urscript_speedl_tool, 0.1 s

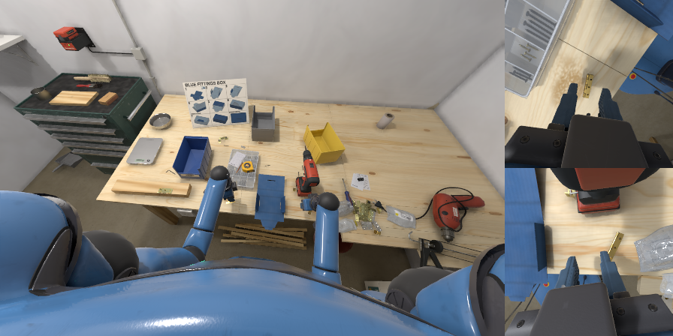R 267 793 306, -4 95 31, 100 1 8, 34. L -109 805 361, 10 99 2, 21 0 -98, 34. Base. Camera 1684, 0 83 55, 100 0 0

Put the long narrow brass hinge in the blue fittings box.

speedl(in_tool([0.006, 0.056, 0.016, -0.21, -0.06, 0.64]), a=5) # right
rq_move(163) # right
speedl(in_tool([0.000, 0.000, 0.000, 0.00, 0.00, 0.00]), a=5) # left
rq_move(163) # left
set_base([0.000, 0.000, 0.00])
